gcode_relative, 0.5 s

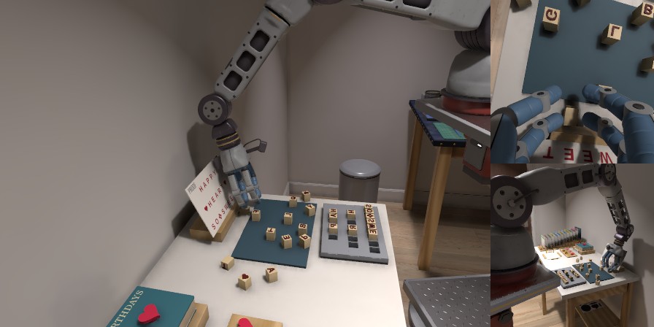R 792 67 44, -29 16 -94, 10 99 14, 22, tips 18 -19 146, 18 19 146, -18 19 146, -18 -19 146. Base. Camera 800 862 491, 0 -92 -40, -100 3 -6

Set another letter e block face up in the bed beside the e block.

G91 G1 X-0.4 Y-0.1 Z-18.8 A0.0 B0.2 C0.0 S22.5
